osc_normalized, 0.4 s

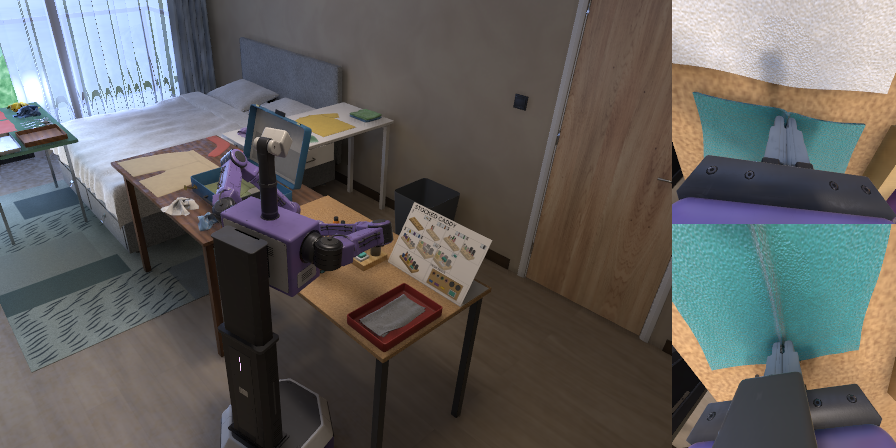R 367 33 836, 1 0 -100, 96 -30 1, 4. L 430 231 836, 0 0 -100, 95 -30 0, 4. Base. Camera -1149 -1140 2207, 70 50 -51, 58 -81 1

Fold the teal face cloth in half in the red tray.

[0.008, -0.001, 0.096, 0.000, 0.000, 0.000, 1.00, 0.000, 0.000, 0.096, 0.000, 0.000, 0.000, 1.00, 0.000, 0.000, 0.000]
